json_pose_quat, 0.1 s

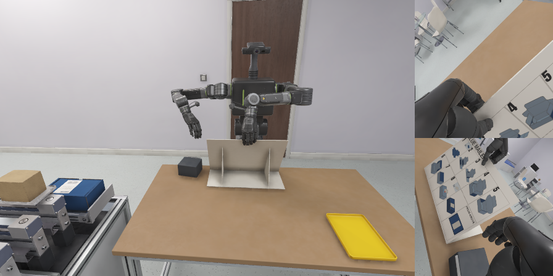R 334 -370 221, 7 5 -100, 76 64 9, 78, tips 14 0 125, 20 93 125, 4 93 125, -12 94 122, -27 91 108. L 513 -73 248, -14 2 -99, -98 15 14, 0, tips 16 -39 124, 22 -52 126, 5 -51 125, -12 -49 122, -27 -52 109. Base. Camera 1632 -158 727, -92 -10 -37, -9 100 -3
{"right": {"position": [0.334, -0.370, 0.221], "rotation": [0.020, 0.423, 0.905, 0.038], "gripper": 0.078, "thumb": [0.014, 0.000, 0.125], "index": [0.020, 0.093, 0.125], "middle": [0.004, 0.093, 0.125], "ring": [-0.012, 0.094, 0.122], "little": [-0.027, 0.091, 0.108]}, "left": {"position": [0.513, -0.073, 0.248], "rotation": [0.046, 0.651, -0.756, -0.052], "gripper": 0.000, "thumb": [0.016, -0.039, 0.124], "index": [0.022, -0.052, 0.126], "middle": [0.005, -0.051, 0.125], "ring": [-0.012, -0.049, 0.122], "little": [-0.027, -0.052, 0.109]}, "base": [0.000, 0.000, 0.000]}

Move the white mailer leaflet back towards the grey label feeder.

{"right": {"gripper": 0.079, "thumb": [0.015, 0.000, 0.125], "index": [0.021, 0.093, 0.125], "ring": [-0.012, 0.093, 0.122], "little": [-0.027, 0.094, 0.107]}, "left": {"position": [0.516, -0.073, 0.243], "rotation": [0.046, 0.651, -0.756, -0.053], "thumb": [0.014, -0.066, 0.110], "index": [0.019, -0.034, 0.117], "middle": [0.005, -0.045, 0.123], "ring": [-0.011, -0.045, 0.120], "little": [-0.027, -0.050, 0.108]}}
